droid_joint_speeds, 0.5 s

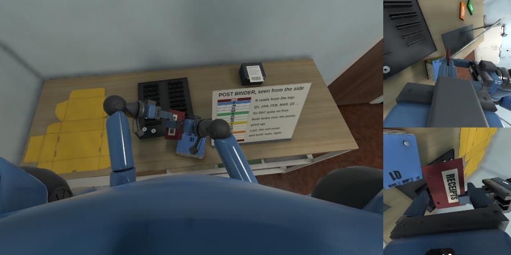R joints -28 -13 122 26 -67 26, 401 56 177, 37 66 -66, -17 74 65, 94. L joints 8 -4 117 51 -101 -10, 437 95 198, 18 -74 -65, -38 -66 65, 3. Torso joints 752. Base. Head 0 66. Camera 89 0 854, 41 0 -91, 0 -100 0

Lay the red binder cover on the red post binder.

[-0.05, 0.05, -0.13, -0.01, 0.10, -0.02, 0.43, 0.00, 0.00, 0.00, 0.00, 0.00, 0.00, 1.00, 0.000, 0.000, 0.000, 0.000, 0.00, 0.00]
